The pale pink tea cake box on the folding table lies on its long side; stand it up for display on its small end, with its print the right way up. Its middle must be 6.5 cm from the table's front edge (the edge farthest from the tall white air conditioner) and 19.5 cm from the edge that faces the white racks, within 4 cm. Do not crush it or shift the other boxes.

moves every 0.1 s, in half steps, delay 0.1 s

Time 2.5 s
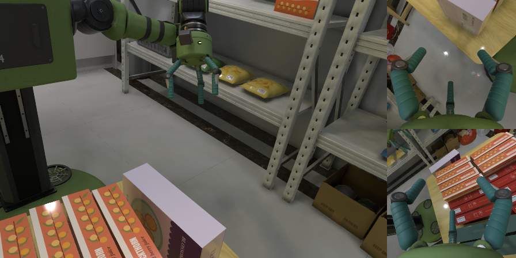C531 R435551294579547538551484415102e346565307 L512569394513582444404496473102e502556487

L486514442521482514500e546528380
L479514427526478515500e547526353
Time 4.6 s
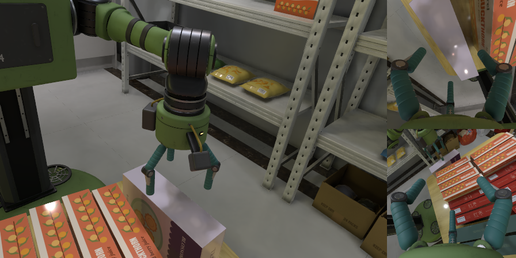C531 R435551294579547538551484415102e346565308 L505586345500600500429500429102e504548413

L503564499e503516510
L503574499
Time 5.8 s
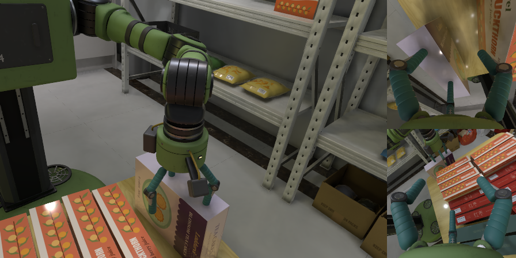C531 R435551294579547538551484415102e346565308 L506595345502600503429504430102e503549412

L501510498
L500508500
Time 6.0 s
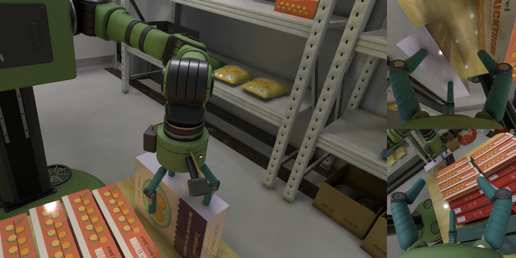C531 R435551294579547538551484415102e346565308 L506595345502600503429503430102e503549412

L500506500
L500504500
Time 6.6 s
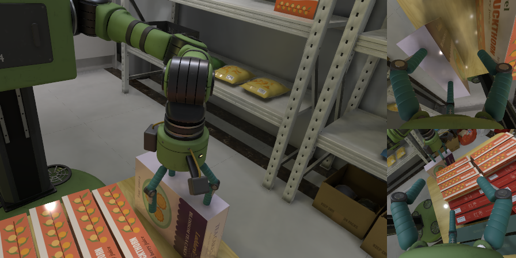C531 R435551294579547538551484415102e346565308 L506595345502600502429503430102e503549413

L505472516499500502500
L510460537501502504500e522470535
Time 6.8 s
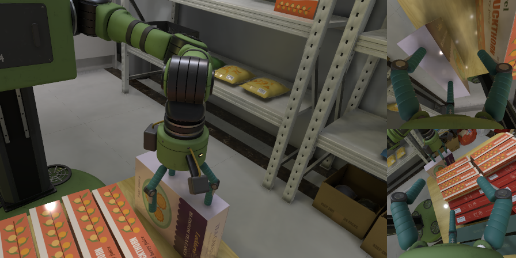C531 R435551294579547538551484415102e346565308 L506594345502600502429503430102e504549413

L516470558502502507500e529478552
L518500570505504510500e529490563
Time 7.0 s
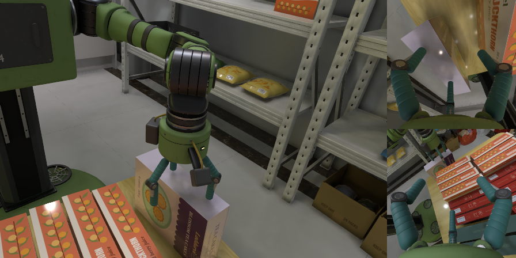C531 R435551294579547538551484415102e346565308 L507590349501600502428502430102e506546418

L514538562505504510500e521520556
L507568541e510536537
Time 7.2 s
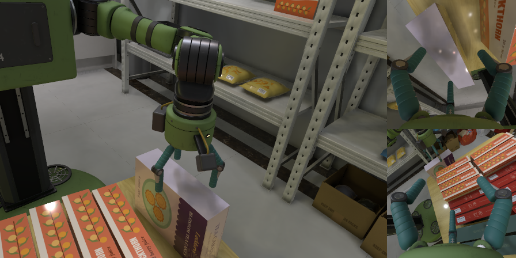C531 R435551294579547538551484415102e346565308 L509590355498600503428501431102e509546423

L500576519e502540520
L496570505501500503500e497532508
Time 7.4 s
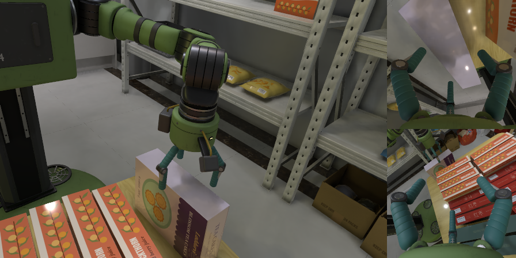C531 R435551294579547538551484415102e346565308 L509595358496600504427500431102e509548425

L497554503
L499538502
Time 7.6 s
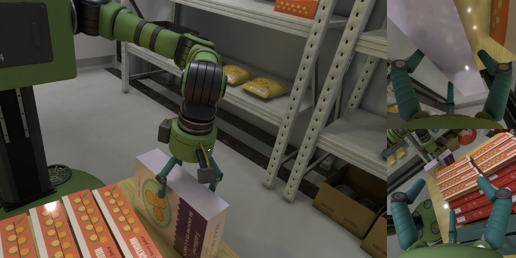C531 R435551294579547538551484415102e346565308 L509601359496600504427500432102e509551426

L499520502
L500510500
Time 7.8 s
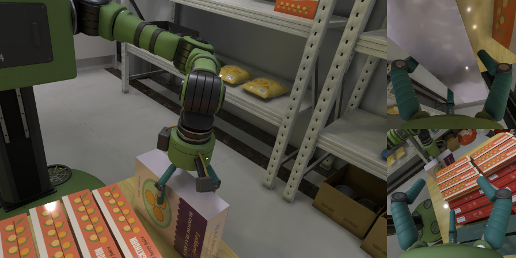C531 R435551294579547538551484415102e346565308 L509605359495600504427499432102e509553426

hold
hold
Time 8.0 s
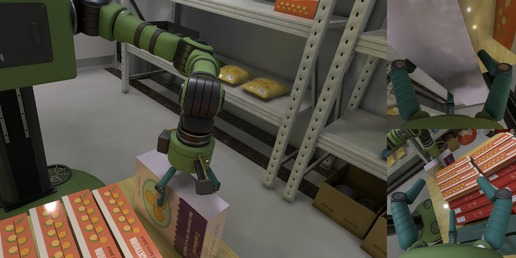C531 R435551294579547538551484415102e346565308 L509606359495600504427499431102e509553426

L500500500500500500480
hold
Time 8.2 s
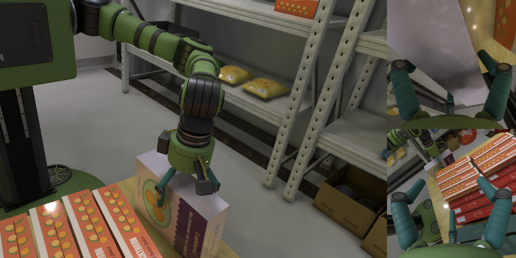C531 R435551294579547538551484415102e346565308 L509606359495600504427499431102e509553426

hold
hold
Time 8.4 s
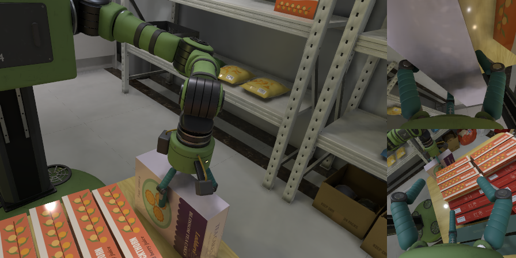C531 R435551294579547538551484415102e346565308 L509606359495600504427499431084e509553426

L500494500
L500484500
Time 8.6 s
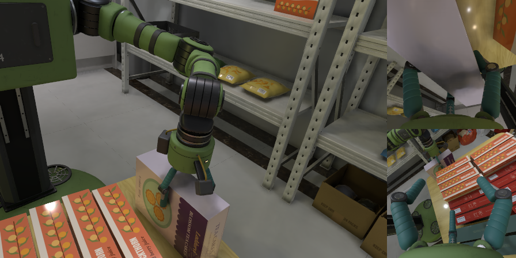C531 R435551294579547538551484415102e346565308 L509606359495600504427499431084e509553426

L499468502497500497500
L496446505492500493500
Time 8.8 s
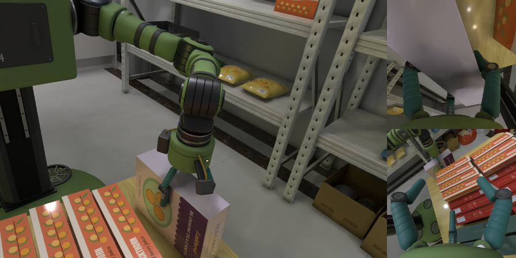C531 R435551294579547538551484415102e346565308 L509605359495600504427499431084e509553426

L491438507486500487500
L488438511481500483500
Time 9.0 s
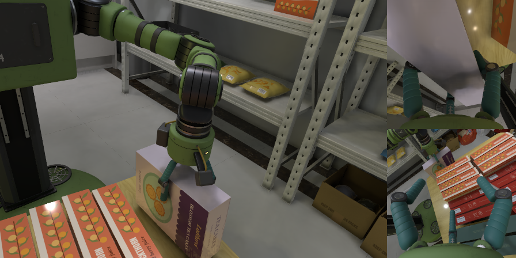C531 R435551294579547538551484415102e346565308 L508599359499600501427499431084e510551429

L487448514481500483500
L486460516484500486500
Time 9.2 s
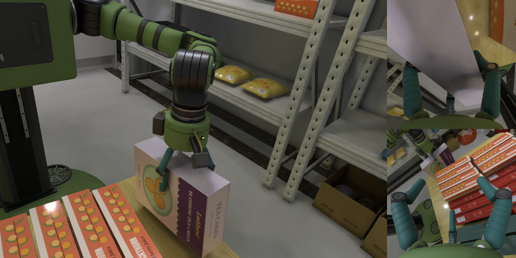C531 R435551294579547538551484415102e346565308 L507595361504600495427500432084e511549432

L489472513489500490500
L491484507
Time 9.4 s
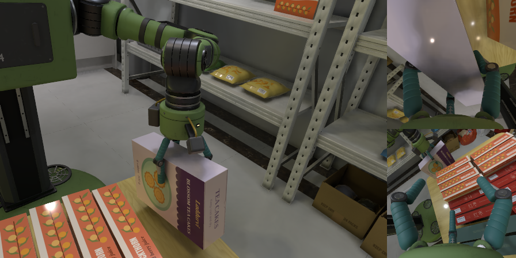C531 R435551294579547538551484415102e346565308 L506592362508599491427499431084e512549434

hold
hold
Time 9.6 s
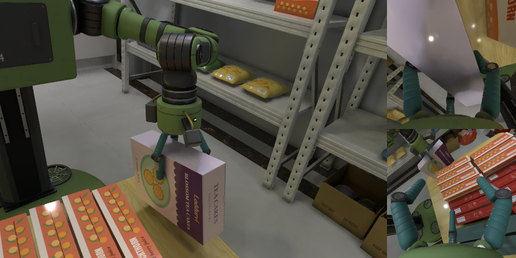C531 R435551294579547538551484415102e346565308 L506591362509599490427500431084e512548436

hold
L499494502498504499500
L498492506495510496500
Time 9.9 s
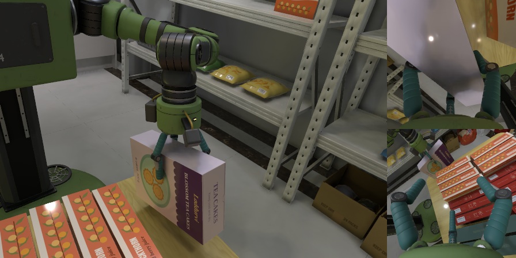C531 R435551294579547538551484415102e346565308 L506591362509599490427500432084e512548436

L499488510489518490500
L499486515484526486500
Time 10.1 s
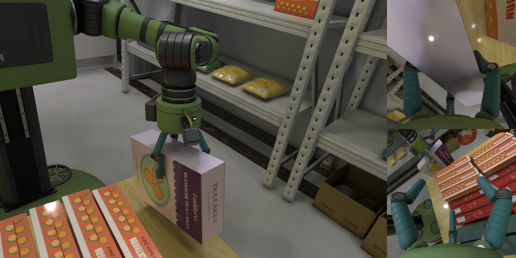C531 R435551294579547538551484415102e346565308 L505591363510599488425499434084e512548438

L499482516480532485500
L496480518477536486500
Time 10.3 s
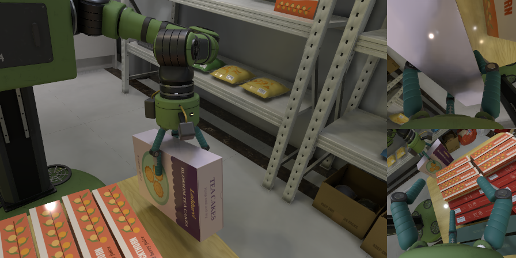C531 R435551294579547538551484415102e346565308 L505590364512598484421500438084e513548440

L495480520475536487500
L495482521475536487500
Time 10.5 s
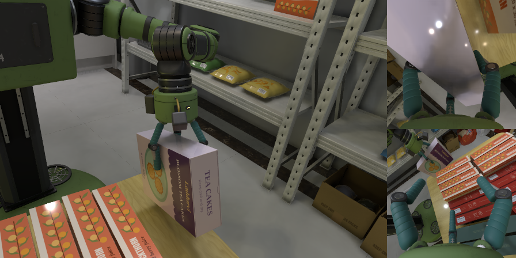C531 R435551294579547538551484415102e346565308 L505588365515596476415500447084e513548445

L494482523472536488500
L492482523472538488500
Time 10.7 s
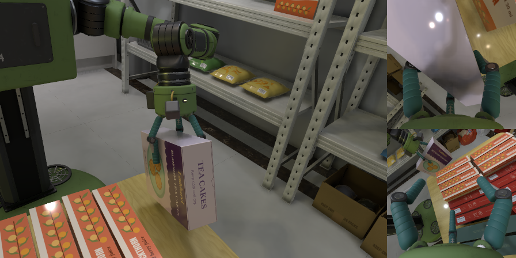C531 R435551294579547538551484415102e346565308 L505587367515592465409500459084e513548455

L490482524472538490500
L488484523473536493500
